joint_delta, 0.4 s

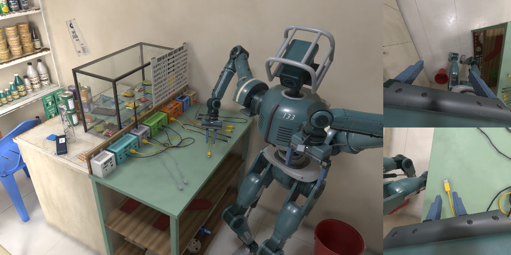R joints 54 130 -109 141 94 -24 -54, 150 -374 854, 29 30 -91, 72 -70 0, 27. L joints -6 124 36 120 -47 95 -135, 307 281 1174, 0 0 -100, 0 -100 0, 110. Torso joints 389. Base. Camera 1037 673 1800, -50 -69 -53, -82 58 2

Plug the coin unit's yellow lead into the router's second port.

R493470494495450519554500 L499501500499500499500500 B500500500
